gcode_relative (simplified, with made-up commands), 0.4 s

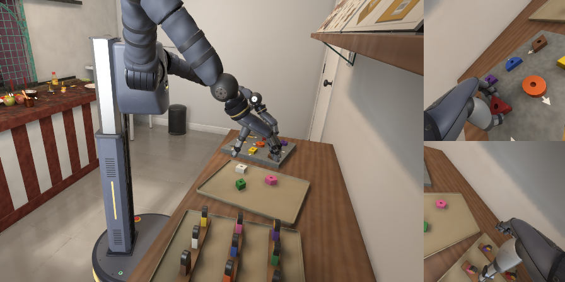R 421 -451 262, 0 0 -100, 100 0 0, 96, tips 15 -12 123, 21 106 124, 4 106 125, -13 107 122, -28 104 102. L 665 244 49, 0 0 -100, -83 56 0, 34, tips 15 -21 124, 25 -70 125, 5 -70 125, -10 -43 56, -22 -42 51. Base. Camera 237 -1157 597, 7 92 -39, 100 -6 5

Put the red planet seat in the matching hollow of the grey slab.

T2 G91 G1 X0.6 Y0.0 Z-7.9 A0.0 B0.0 C0.0 S19.5
